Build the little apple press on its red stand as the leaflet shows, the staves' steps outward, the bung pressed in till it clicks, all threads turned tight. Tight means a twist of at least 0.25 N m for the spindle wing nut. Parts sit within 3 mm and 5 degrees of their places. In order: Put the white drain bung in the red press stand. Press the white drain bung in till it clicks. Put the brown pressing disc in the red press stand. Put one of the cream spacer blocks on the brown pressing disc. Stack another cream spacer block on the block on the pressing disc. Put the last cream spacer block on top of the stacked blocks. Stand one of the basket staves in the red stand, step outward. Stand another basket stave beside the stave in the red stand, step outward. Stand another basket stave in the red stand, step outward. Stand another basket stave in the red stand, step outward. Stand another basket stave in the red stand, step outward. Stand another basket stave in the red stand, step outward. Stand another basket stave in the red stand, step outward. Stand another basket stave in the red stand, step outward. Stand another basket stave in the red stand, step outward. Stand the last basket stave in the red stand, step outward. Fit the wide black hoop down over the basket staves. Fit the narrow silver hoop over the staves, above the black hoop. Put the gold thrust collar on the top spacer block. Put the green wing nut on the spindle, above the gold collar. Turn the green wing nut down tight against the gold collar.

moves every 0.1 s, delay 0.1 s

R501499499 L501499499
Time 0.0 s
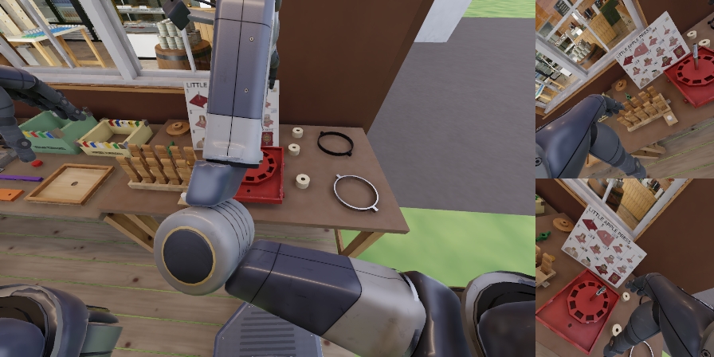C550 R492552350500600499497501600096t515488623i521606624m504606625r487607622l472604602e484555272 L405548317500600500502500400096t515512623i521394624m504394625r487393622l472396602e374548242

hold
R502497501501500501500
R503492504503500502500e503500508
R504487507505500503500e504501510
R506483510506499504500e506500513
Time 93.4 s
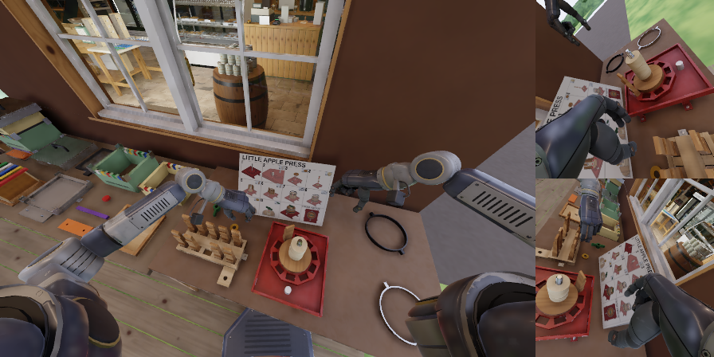C550 R560618329494600494427500568044t515506625i515588626m506543574r490540566l478539560e627563251 L471649330501600503401501485034t515477625i524429626m506429625r490460566l479461560e392604268

L461510506500469500500e492510461
L461510506500469500500
L460511505499469500500
L461511505499470500500
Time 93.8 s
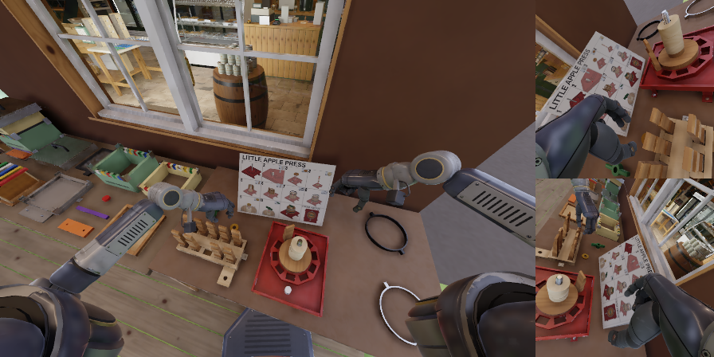C550 R560618329494600494427500568044t515506625i515588626m506543574r490540566l478539560e627563252 L453653332500600502420501441034t515477625i524429626m506429625r490460566l479461560e391609251

L462510505499471500500
L464509505500472500500
L469508504500476500500
L475506503500481500500
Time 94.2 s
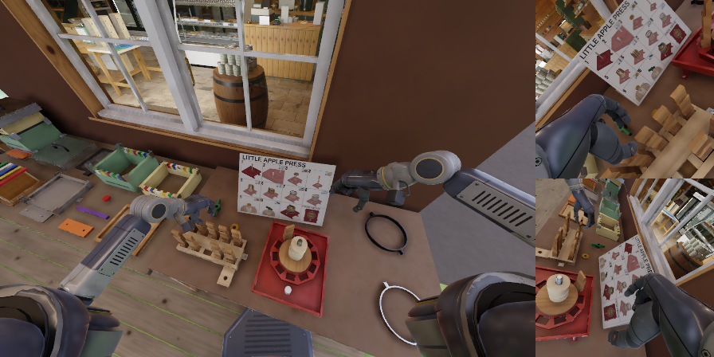C550 R560618329494600494427500568044t515506625i515588626m506543574r490540566l478539560e627563252 L437658335500600500453501412034t515477625i524429626m506429625r490460566l479461560e395614240

L482504502500486500500
L489503501500491500500e503502497
L495501500500496501500
hold
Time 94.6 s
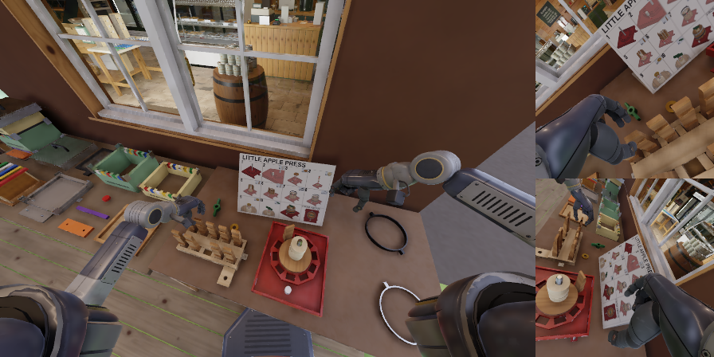C550 R560618329494600494427500568044t515506625i515588626m506543574r490540566l478539560e627563252 L430660336501600500470500404034t515477625i524429626m506429625r490460566l479461560e396616238

hold
hold
hold
L500505498t500494500i500507500m500505500
L499510498
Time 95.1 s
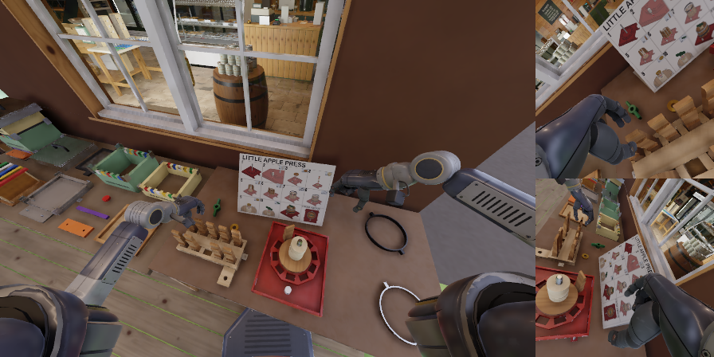C550 R560618329494600494427500568044t515506625i515588626m506543574r490540566l478539560e627563252 L430660336500600500470500404033t515477625i524429626m506429625r490460566l479461560e397616238

L499513498t500494500i500507500m500505500
L500514499t500495500i500507500m500505500
L500512499500499500500t500496500i500507500m500505500
L500508499t500495500i500507500m500505500
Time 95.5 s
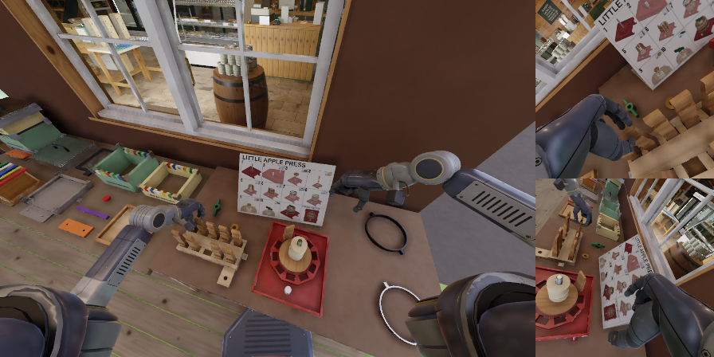C550 R560618329494600494427500568044t515506625i515588626m506543574r490540566l478539560e627563252 L430666336500600500471500404017t515469625i524439626m506436626r490460566l479461560e399618237

L500504499t500495500i500507500m500505500
Lt500495500i500507500m500505500
Lt500499500i500503499m500506500
Lt500500499i499502498m500506499
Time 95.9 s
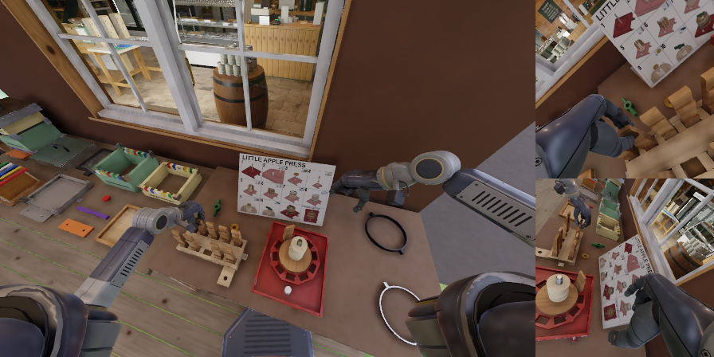C550 R560618329494600494427500568044t515506625i515588626m506543574r490540566l478539560e627563252 L430668336500600500471500404008t515466625i525445627m506442626r490460566l479461560e399618236

Lt501493498i499507498m500502499
Lt502484496i498509497m500502498r500500498l500500498
Lt502478493i497511496m500505497r500500497
Lt502478492i496512495m500508496r500500497l501500497
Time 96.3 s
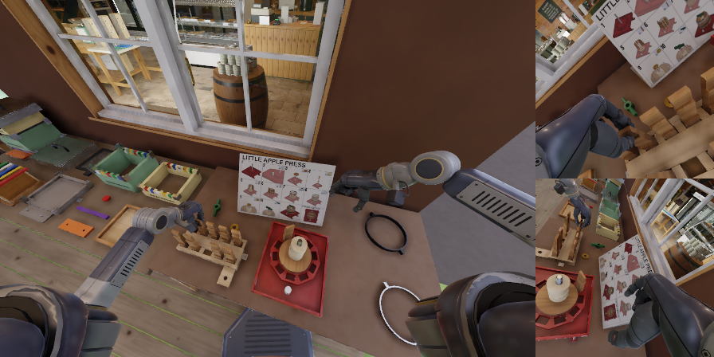C550 R560618329494600494427500568044t515506625i515588626m506543574r490540566l478539560e627563252 L430668336500600500471500404006t515465625i525446627m506444625r490460565l479461558e399618236

L499500499i496513495m499508496r500500497
Lt503480493r500500497l501499498
Lr500500497l500500498
L500497499
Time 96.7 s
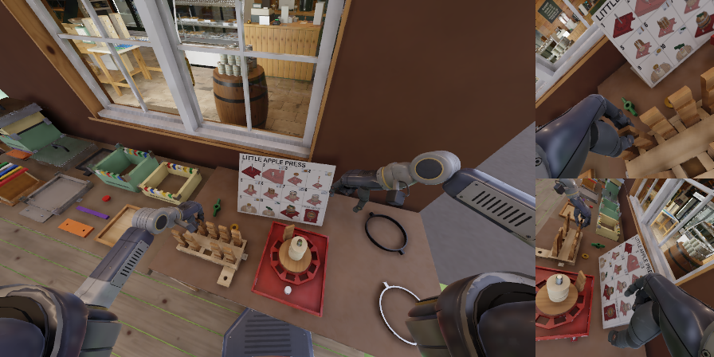C550 R560618329494600494427500568044t515506625i515588626m506543574r490540566l478539560e627563252 L430668336500600500471500404005t514465625i524446627m506444625r490460561l479460555e399618236

L500493499r500500497l500500498
L500487499
L500479499500501500500r500499498l500499498
L500470499500504500500
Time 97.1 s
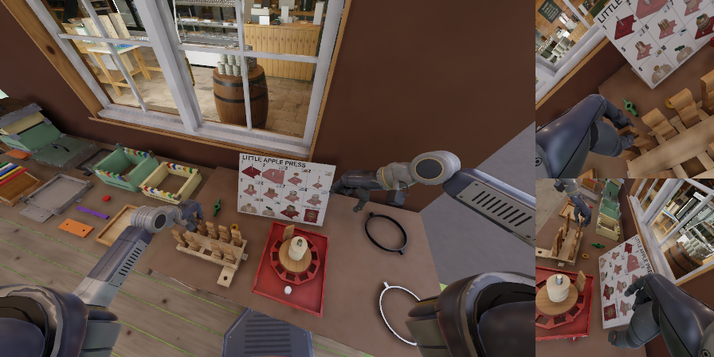C550 R560618329494600494427500568044t515506625i515588626m506543574r490540566l478539560e627563252 L430664336500600500471500404005t514465625i524446627m506444625r491460558l479460553e398617237

L499462499500508500500
L499455499500513500500r499499499l500499499e476474514
L500451499500518499500e474469517
L500450499500524499500
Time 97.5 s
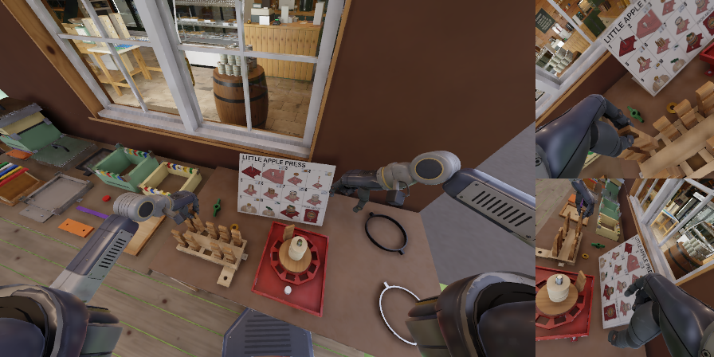C550 R560618329494600494427500568044t515506625i515588626m506543574r490540566l478539560e627563252 L430646336500600500456500410005t514465625i524446627m506444625r490459557l478459552e388606242

L502450499500528500500r500499499
L509456498500528499500
L516465495500527499500
L525477492500526499500
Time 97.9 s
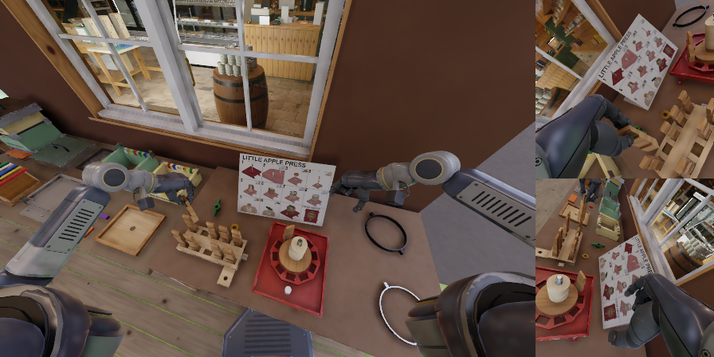C550 R560618329494600494427500568044t515506625i515588626m506543574r490540566l478539560e628563252 L432626335501600501424501435005t514465625i524446627m506444625r490458556l478459551e382595253

L534488491500525499500e501490526
L542498489500523500500e505495527
L547505488500522500500e509501528
L550508487500521499500e513503530
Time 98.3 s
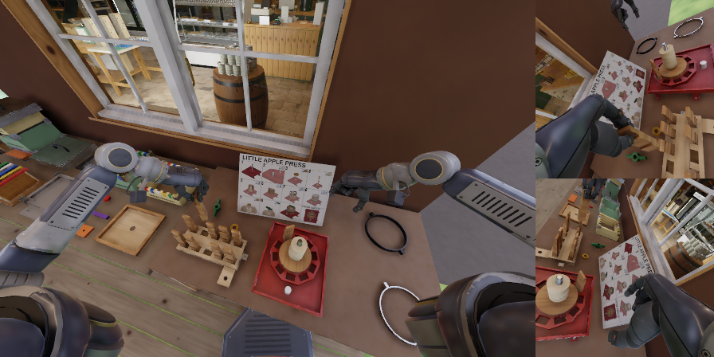C550 R560618329494600494427500568044t515506625i515588626m506543574r490540566l478539560e627563252 L449622331501600501405501468005t514465625i524446627m506444625r490458556l478459551e384593265

L551508486500521499500e516503532
L551508486500521499500e519502534
L550508487500521500500
L550508487500521500500
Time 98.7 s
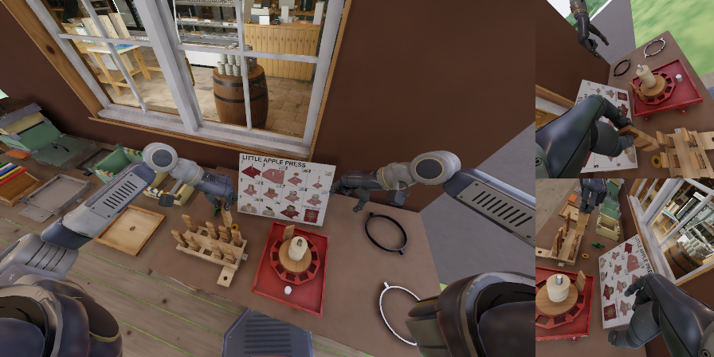C550 R560618329494600494427500568044t515506625i515588626m506543574r490540566l478539560e627563252 L471625326502600500400502501005t514465625i524446627m506444625r490458556l478459551e392593280

L551508487500521499500
L550508487500521499500e535499535
L549509487500521499500e537496534
L544513488500519499500
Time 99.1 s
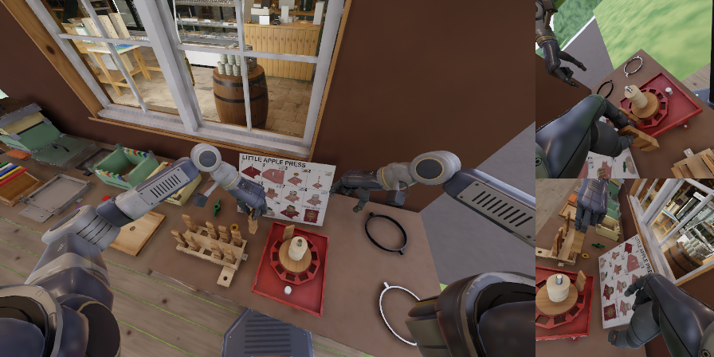C550 R560618328494600494427500568044t515506625i515588626m506543574r490540566l478539560e627563251 L494630320502600499406502534005t514465625i524446627m506444625r490458556l478459551e407593296

L538517489500517499500
L529521491500513499500
L520525493501509500500
L511525496501505500500
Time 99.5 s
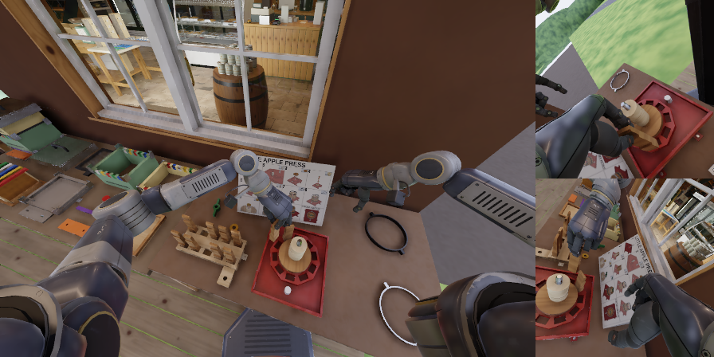C550 R560618328494600494427500568044t515506625i515588626m506543574r490540566l478539560e627563251 L510638316502600498416503555005t514465625i524446627m506444625r490458556l478459551e421596302

L504522498500502499500e507507499
L500515499
L499509499
hold
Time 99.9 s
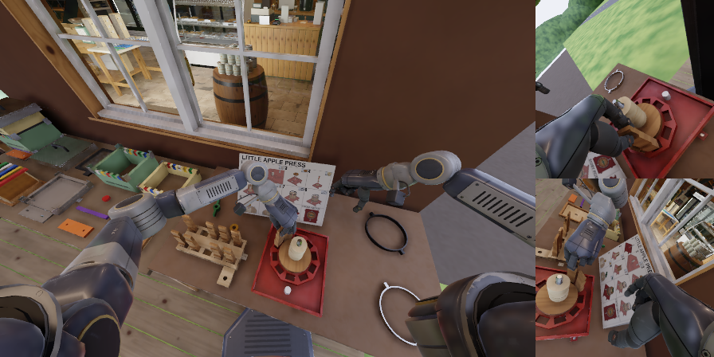C550 R560618328494600494427500568044t515506625i515588626m506543574r490540566l478539560e627563251 L512647316502600498418503558005t514465625i524446627m506444625r490458556l478459551e423598301

L499500499
hold
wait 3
L498499499
hold
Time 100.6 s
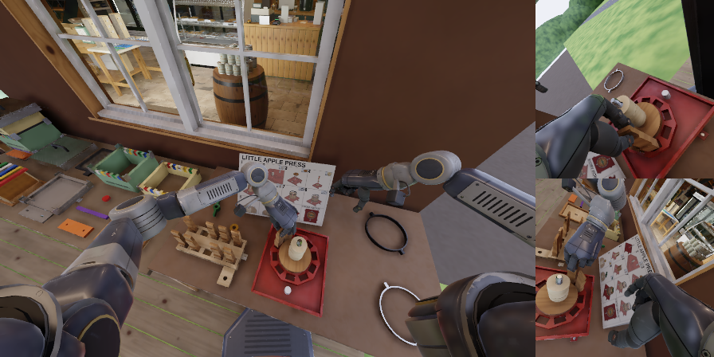C550 R560618328494600494427500568044t515506625i515588626m506543574r490540566l478539560e627563251 L512647316502600498418503558005t514465625i524446627m506444625r490458556l478459551e423598301

hold
hold
hold
L499500498500498500500t505480493i497512496r500499500
L499500498500495500500
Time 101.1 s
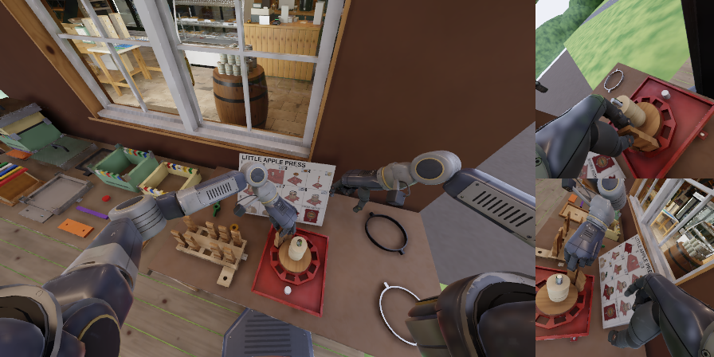C550 R560618328494600494427500568044t515506625i515588626m506543574r490540566l478539560e627563251 L512647316502600498417503556005t514465625i524446627m506444625r490458556l478459551e422599301

L500501498500494500500
L500501497500494501500
L499501497500494501500
L499502498501496500500
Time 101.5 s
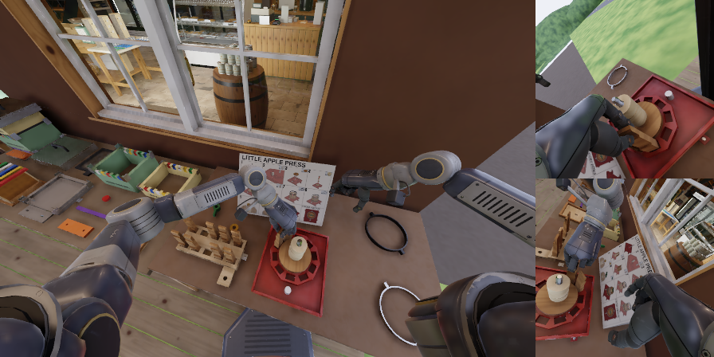C550 R560618328494600494427500568044t515506625i515588626m506543574r490540566l478539560e627563251 L512648315501600498413502548005t514465625i524446627m506444625r490457556l478459551e421600300

L499503499501498500500
L499503499500499500500
L499504499
L499504499
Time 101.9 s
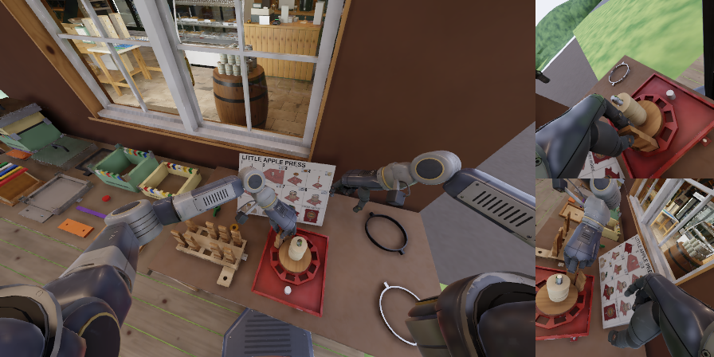C550 R560618328494600494427500568044t515506625i515588626m506543574r490540566l478539560e627563251 L512650315501600498412502547005t514465625i524446627m506444625r490457556l478459551e421601299

L499505499
L499507500
L499499500
hold
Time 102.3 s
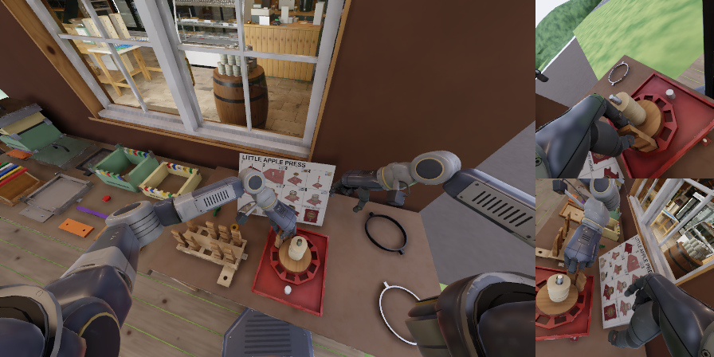C550 R560618329494600494427500568044t515506625i515588626m506543574r490540566l478539560e627563252 L512650316501600498412502547005t515465625i524447627m506444625r490457556l478459551e421601299

Lt502479493i498512496
hold
hold
Lt503479492i497510496
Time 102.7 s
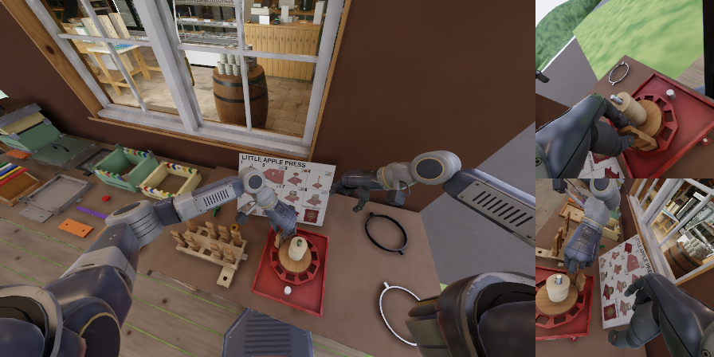C550 R560618328494600494427500568044t515506625i515588626m506543574r490540566l478539560e627563251 L512650315501600498412502547005t515466625i525448626m506444625r490457556l478459551e421601299

hold
L499498499
L499497499i497507497
L499495499
